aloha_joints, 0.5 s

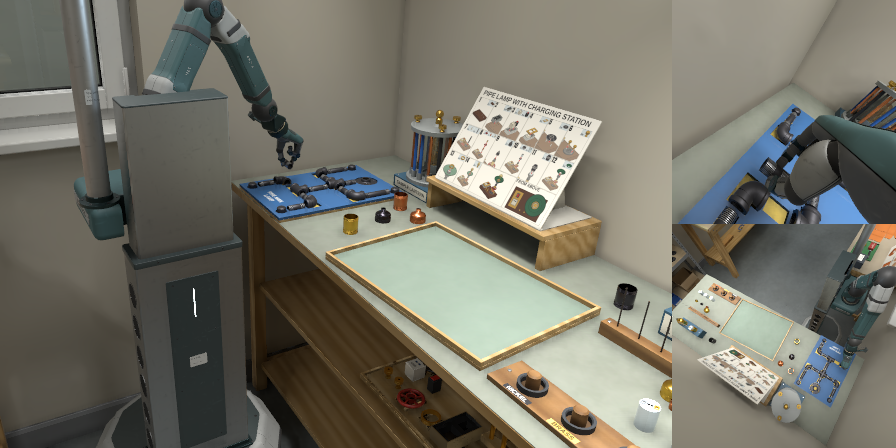R joints 71 24 127 -10 19, 247 -464 89, 20 2 -98, 7 -100 0, 7, tips 16 31 124, 16 61 125, 7 45 63. Torso joints 664. Base. Camera -1470 401 743, 78 -48 -41, -51 -86 3
[1.239, 0.417, 2.220, -0.167, 0.335, 0.07, 0.016, 0.031, 0.124, 0.016, 0.061, 0.125, 0.007, 0.045, 0.063, 0.664, 0.000, 0.000, 0.000]

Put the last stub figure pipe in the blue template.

[1.311, 0.478, 2.293, -0.309, 0.353, 0.00, 0.018, 0.044, 0.120, 0.017, 0.049, 0.121, 0.007, 0.045, 0.063, 0.664, 0.000, 0.000, -0.001]
